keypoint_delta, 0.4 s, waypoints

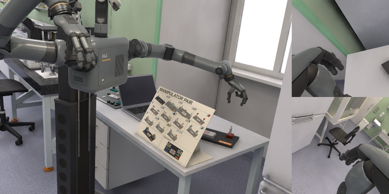R -196 183 891, 0 100 1, 73 0 -68, 96, tips 17 -13 122, 29 106 123, 6 107 125, -18 107 121. L 574 532 1654, -1 100 1, -92 -1 40, 57, tips 17 -10 124, 27 -84 124, 6 -83 125, -13 -40 66. Base. Camera 715, 2 31 95, 100 -7 0

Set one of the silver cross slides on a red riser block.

R501500501t500500500i500500500m500500500r500500500 L500500502496500501504500497t500499500i500501500m500500500r500500500 B500500616
